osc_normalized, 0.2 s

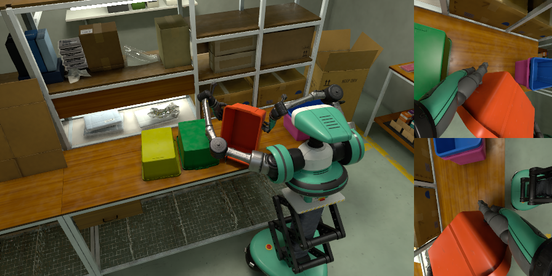R 389 147 307, 73 54 -42, -9 -54 -84, 0, tips 64 96 80, 23 81 105, 5 83 110, -13 80 107, -32 68 91. L 508 277 304, -48 -79 -38, -62 0 78, 0, tips 64 -95 80, 23 -80 105, 5 -83 110, -13 -80 106, -32 -69 91. Base. Camera -886 834 1401, 73 -21 -65, -30 -95 -3

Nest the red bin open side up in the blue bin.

[0.000, 0.000, 0.000, 0.000, 0.000, 0.000, 1.00, 0.000, 0.000, 0.000, 0.000, 0.000, 0.000, 0.000, 0.000, 0.000, 0.000, 0.000, 0.000, 0.000, 0.000, 0.000, 0.000, 0.000, 0.000, 0.000, 0.000, 0.000, 1.00, 0.000, 0.000, 0.000, 0.000, 0.000, 0.000, 0.000, 0.000, 0.000, 0.000, 0.000, 0.000, 0.000, 0.000, 0.000, 0.000, 0.000, 0.000]
